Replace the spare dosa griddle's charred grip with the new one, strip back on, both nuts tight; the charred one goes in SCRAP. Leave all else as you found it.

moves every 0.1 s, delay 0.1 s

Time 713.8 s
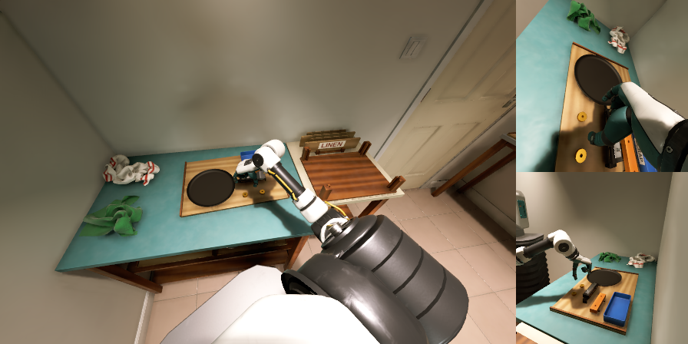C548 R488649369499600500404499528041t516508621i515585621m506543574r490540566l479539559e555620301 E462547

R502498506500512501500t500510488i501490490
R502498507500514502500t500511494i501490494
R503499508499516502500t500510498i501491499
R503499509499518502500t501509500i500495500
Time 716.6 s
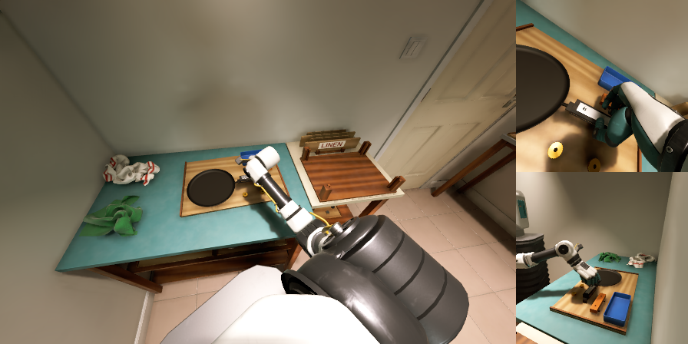C548 R494656388484599497480500598011t518528606i518565608m506543574r490540566l478539560e543626296 E462547

R500513499
R500510499
R499505499
hold
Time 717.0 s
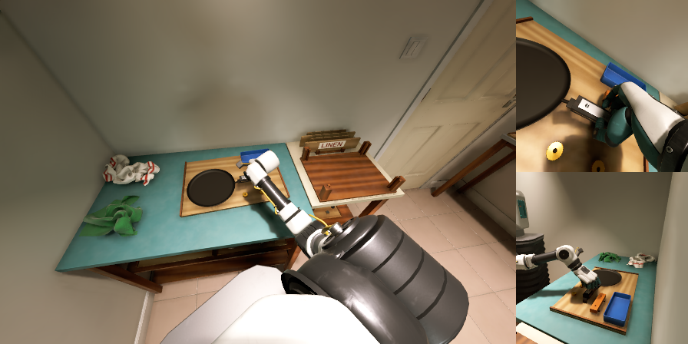C548 R494661388484599497480500598011t518528606i518565608m506543574r490540566l478539560e543627295 E462547

hold
Rt500505500i500495500
hold
Ri500495500
Rt500499500i500499500
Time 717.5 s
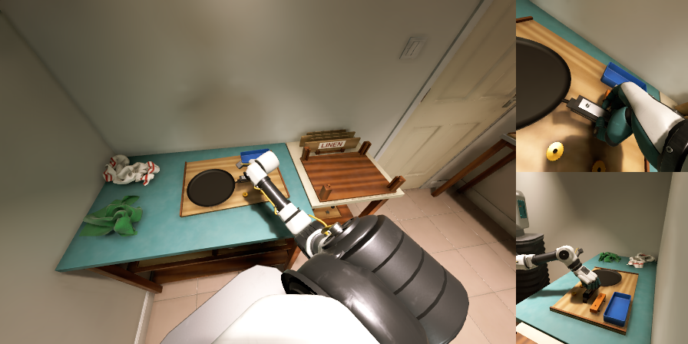C548 R494661388484599497480500598007t517531607i518562608m506543574r490540566l478539560e542627295 E462547

R500500499t501502498i501496498m500500499r500500498l501500499
Rm500500497r500500497l501500498
R500499499t500504498i501496498l501500497
R500496499i501495498m500500497r500500497
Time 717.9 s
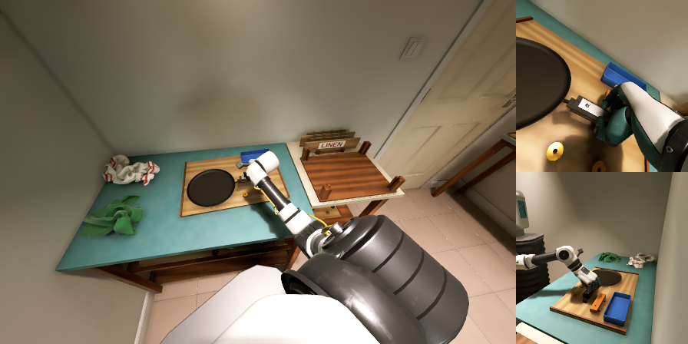C548 R494662388484599497480500598007t518531606i518562608m506543572r490540564l479539558e542627295 E462547

R500492499t500505498m500500497l500501498
R499488499i501494498r500501498l500501498
R499484499t500506497i501493497m500501498r500501498
R499482499
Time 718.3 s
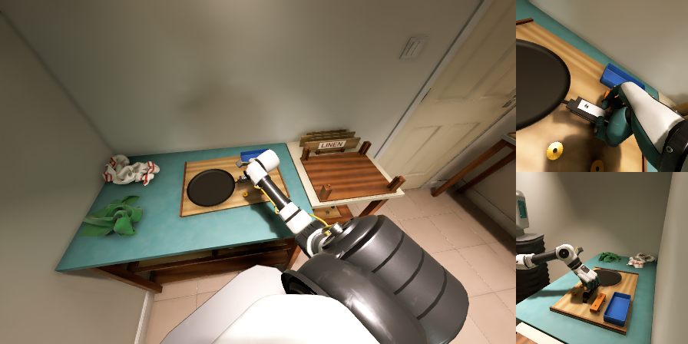C548 R494658388484599497480500598006t518531606i518562608m506544569r490541561l479540555e543626295 E462547

R500483499t500508497i501491496m500500498r500501498l500500498
R500488499
Rt501509496i502490495m500500498r500501498l500501498
Rt501510495m500501498r500501498
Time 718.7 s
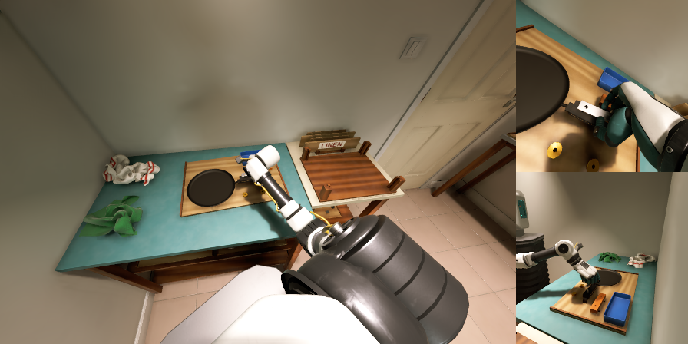C548 R494654388484599497480500598006t518531607i518561608m506544567r490542560l478540554e544626296 E462547

R499498499
Rt501512494i501489494m500500498r500500498l500500499
R500496496t501513493i501488493m500500498
R501493492
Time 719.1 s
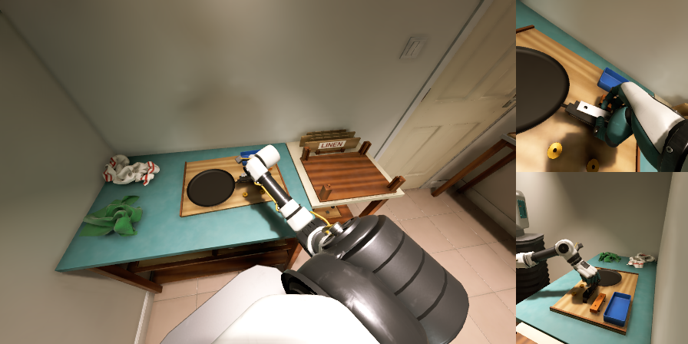C548 R494654388484599497480500598007t518531607i518561608m506544564r490542557l478541552e544626296 E462547

R502492483500499500500i502487493r499501499l500501499
R504494471
R506500461500498500500
R506506458
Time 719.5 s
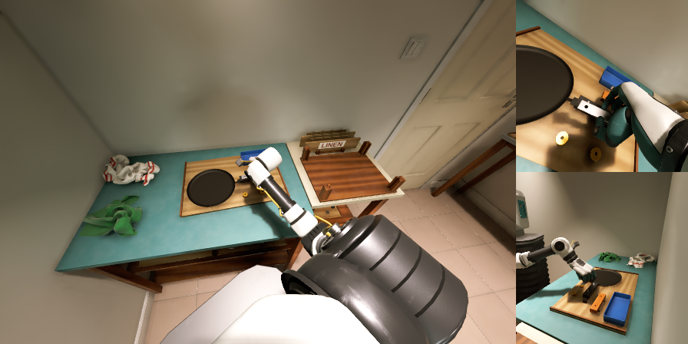C548 R495653380484599497479500598007t518531607i518561609m506545564r490543557l478542551e547627293 E462547

R505513465
R502519477
R501523489
R499523497
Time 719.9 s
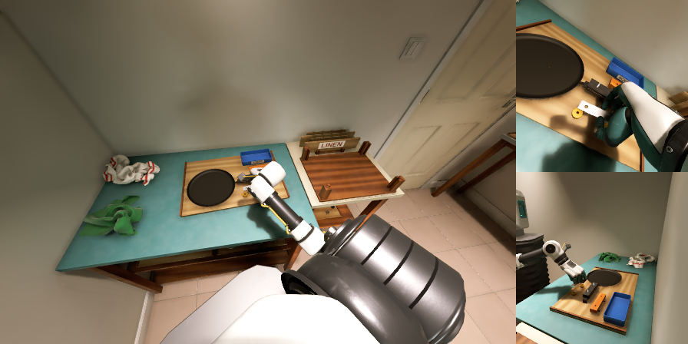C548 R496658369484599497478500598007t518531607i518561609m506545564r489543556l478542551e552629282 E462547

R500521499
R500518500
R500512499t500507497i501493497
R499505499t500500501i500499500
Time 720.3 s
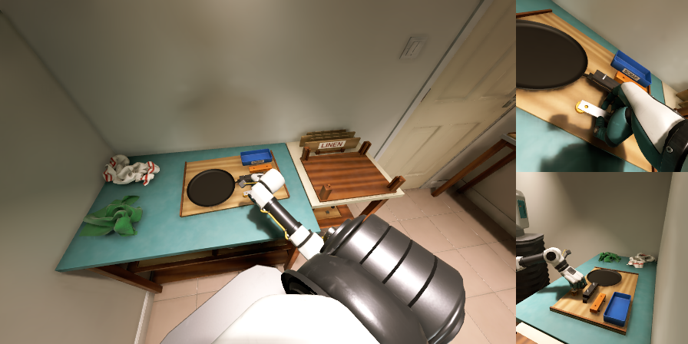C548 R497667369484599497478500598007t518531607i518561609m506545564r489543556l478542551e551631278 E462547

Rt500498500i500502500
Rt500495501i499505500
Rt500492501i499509499m500499503r500499502l500500501
Rt499495499i499507499m500499506r500498503l501497503
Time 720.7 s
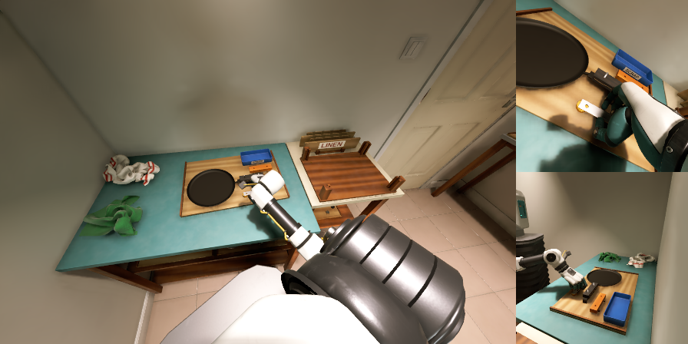C548 R497667369484599497478500598014t518526608i517566609m506544564r490543557l478542552e551631278 E462547

Ri500503499m500500506r501497505l500499503
Rm500500506r500499506l501498505
Rm500500505
Rr500501503l501499504
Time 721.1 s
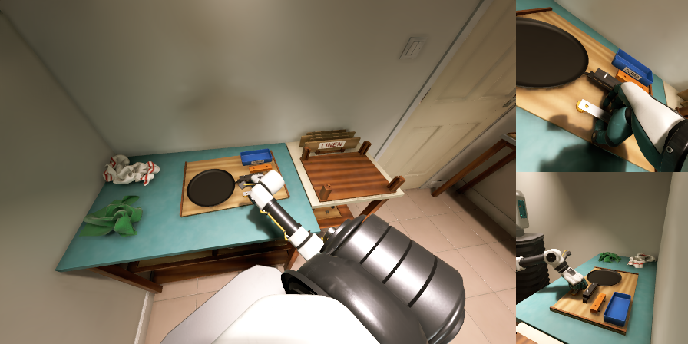C548 R497667369484599497478500598017t517524606i517569608m506544571r490540563l478540556e551631278 E462547

Rm500500502r500500502
Rr500500502
Rl500500501
hold
hold
R499499500
hold
R499499500
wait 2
R499493500
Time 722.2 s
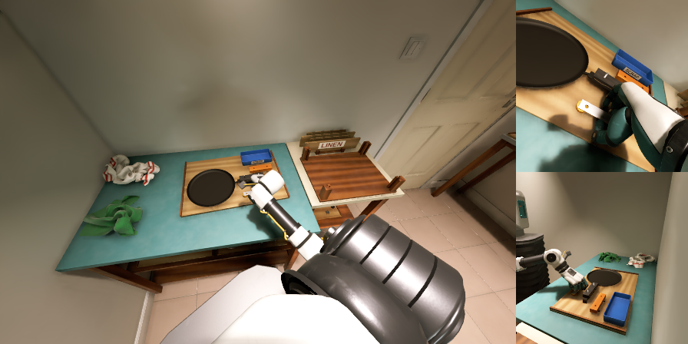C548 R497668369484599497478500598017t517524606i517569608m506544574r490541566l478539559e551631278 E462547

R499486499
R499475500
R499469501
R499466504
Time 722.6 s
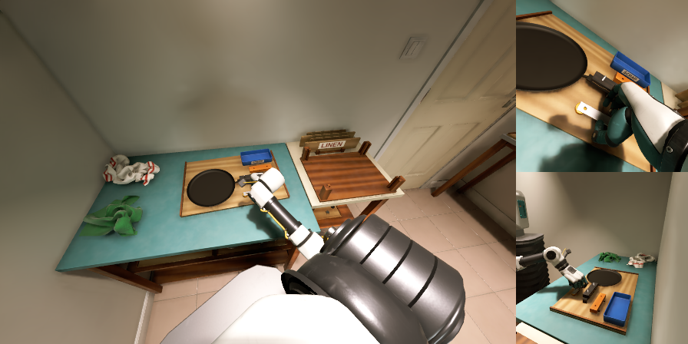C548 R496663369484599497478500598017t517524606i517569608m506544574r490541566l478539559e552630279 E462547

R499469505
R498475505
R499482504
R499491502
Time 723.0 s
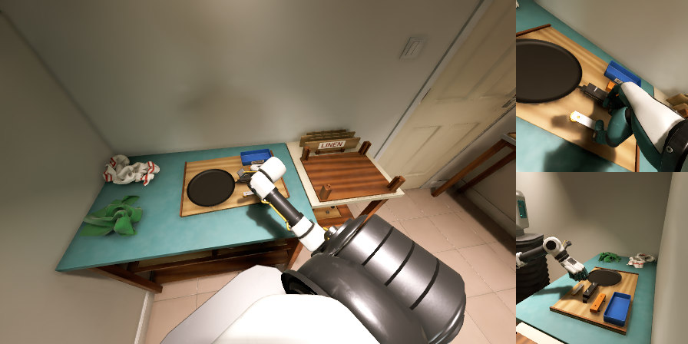C548 R496651371484599497478500598017t517524606i517569608m506544574r490541566l478539559e553628286 E462547

hold
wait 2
Rt500500501i500501502m500500501
Rt501495509i500508511m499501512
Rt501482516i501522517m499511532
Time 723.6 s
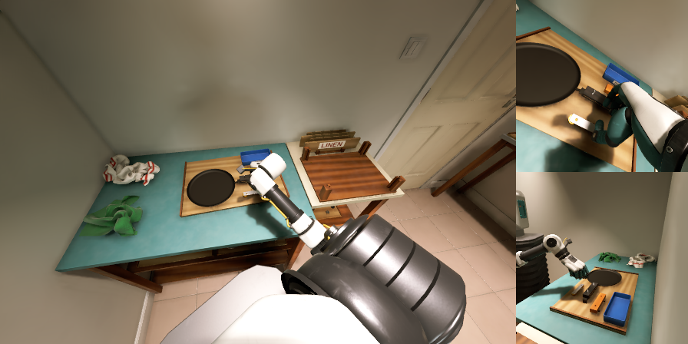C548 R496650371484599497478500598017t517524607i517569608m506544574r490541566l478539559e553628286 E462547

Rt500470516i504529514m499539547
Rt500471508i505526505m501559537
Rt498481500i503512500m501546518
Rt498491498i503506499m501529503
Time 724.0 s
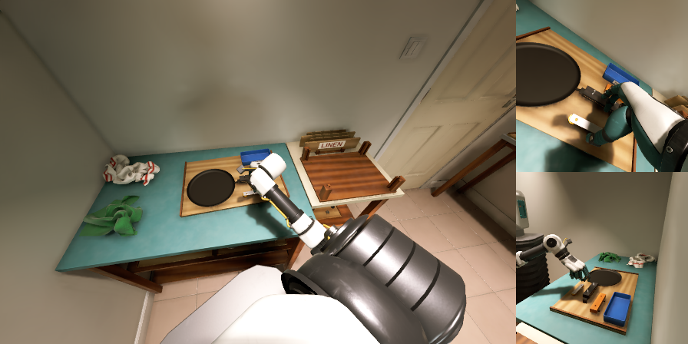C548 R496650371484599497478500598087t517493625i521602625m506588625r490541566l478539559e553628286 E462547

hold
hold
R499497502t500507501i501495501m500497499
R499496504t500512501i501488501m500489499
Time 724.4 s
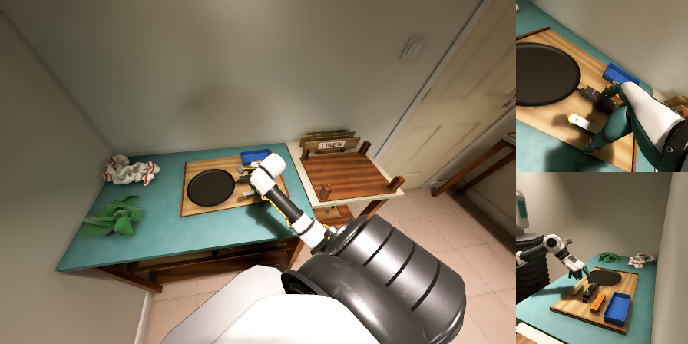C548 R496650371484599497478500598096t515487623i523606624m506606626r490541566l478539559e553628286 E462547

R498497507501500500500t500516501i500487501m500489500
R498498507t499513500i500489500m500487500
R498499508t499513500i500489500m500487500
R498498508501501501500t500513500i500489500m500488500
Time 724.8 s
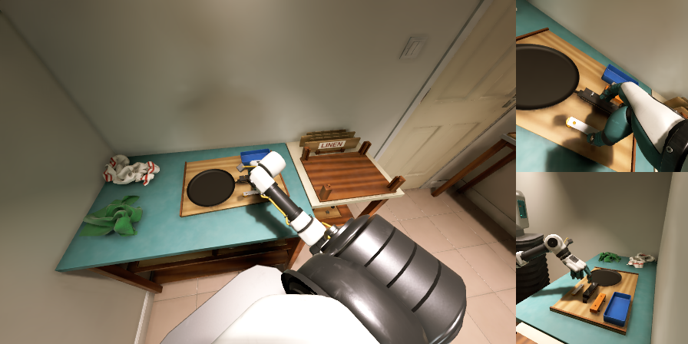C548 R496650374484599497478499598071t515505624i523590626m506591625r490541566l478539559e552627289 E462547

R499498508t500513500i500489500m500488500
R499498508i500489500m500489500
R498498508501500500500t500504500i500498500m500498500
R498499508i500496500m500497500
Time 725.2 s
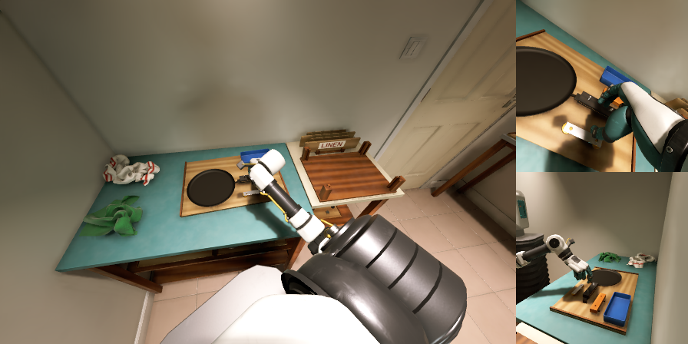C548 R496649377483599498479498598045t515518624i524578626m506578625r490541566l478539559e551627290 E462547

R498499508501501500500t500503500i500497500m500497500
R498499508501501501500t501511498i499492499m500492499r500500497l501500498
R498498508t500502500i500498500m500499500r500499500l501500500
R498498508t500498500m500501500
